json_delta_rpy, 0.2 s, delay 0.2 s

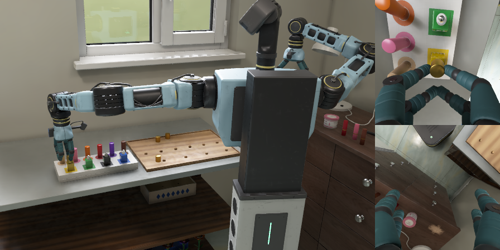R 422 -239 1121, 0 0 -100, 57 82 0, 112, tips 19 -66 131, 19 66 131, -19 66 131, -19 -66 131. L 217 692 870, 0 0 -100, -93 -38 0, 16, tips 18 15 130, 19 -16 131, -19 -5 126, -19 5 126. Base. Camera -1201 407 1552, 92 -12 -36, -11 -99 3

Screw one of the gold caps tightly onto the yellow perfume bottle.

{"left": {"position": {"x": 6.8, "y": -4.5, "z": -0.3}, "rotation": {"roll": 0.2, "pitch": -0.3, "yaw": -24.9}, "grip": 0.01}}
